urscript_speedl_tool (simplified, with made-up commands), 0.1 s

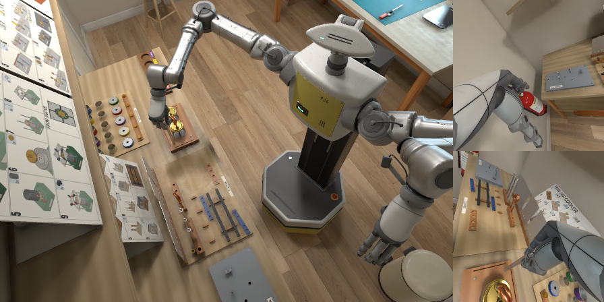R -359 1028 772, 1 100 2, -27 2 -96, 0, tips 17 39 134, 17 63 136, 7 47 75, -11 44 66. L 315 775 201, 0 100 0, 58 0 82, 104, tips 9 10 133, 25 -112 135, 6 -113 136, -11 -113 131. Base. Camera 2061, -7 85 52, 100 8 0

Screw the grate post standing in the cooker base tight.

right: speedl(in_tool([0.007, 0.002, 0.001, 0.03, -0.03, 1.62]), a=5)
right: rq_move(255)
right: set_thumb([0.000, 0.000, 0.000])
right: set_index([0.000, 0.000, 0.000])
right: set_middle([0.000, 0.001, -0.011])
right: set_ring([0.000, 0.010, -0.012])
left: speedl(in_tool([-0.001, -0.005, 0.002, 0.00, 0.00, 0.00]), a=5)
left: rq_move(0)
left: set_thumb([0.000, 0.000, 0.000])
left: set_index([0.000, 0.000, 0.000])
left: set_middle([0.000, 0.000, 0.000])
left: set_ring([0.000, 0.000, 0.000])
set_base([0.000, 0.000, 0.00])
